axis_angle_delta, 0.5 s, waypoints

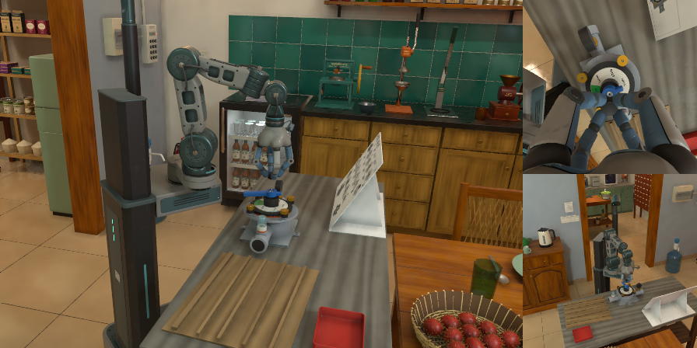R 214 -311 214, 0 0 -100, -45 -89 0, 23, tips 0 -21 156, 20 0 156, 0 21 156, -22 0 156. Base. Camera -637 -1403 705, 56 76 -34, 81 -58 3

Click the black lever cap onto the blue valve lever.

position: -0.1 -0.2 -0.4; rotation: -0.50 0.73 -0.46 0.6; gripper: 0.9; thumb: 0.0 2.0 -1.1; index: -3.2 0.0 -2.2; middle: -0.1 -3.4 -2.3; ring: 3.3 0.0 -2.1
base: 0.0 0.0 0.0
